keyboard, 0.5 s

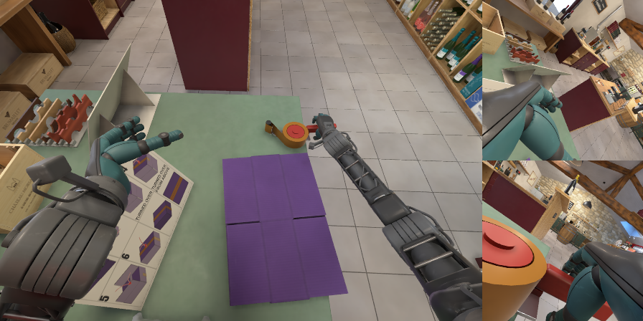R 331 738 623, 2 89 45, 4 -45 89, 56, tips 15 10 124, 21 82 125, 4 82 125, -12 82 121. L -154 292 247, 56 22 80, 81 -31 -49, 96, tips 15 12 123, 21 -106 124, 4 -106 125, -13 -107 122. Base. Head -25 58. Camera 753, 0 85 53, 100 0 0

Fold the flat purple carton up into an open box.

R> r31 s8 z40 thumb 0 -23 -1 index 0 22 0 middle 0 24 0 ring 0 22 0
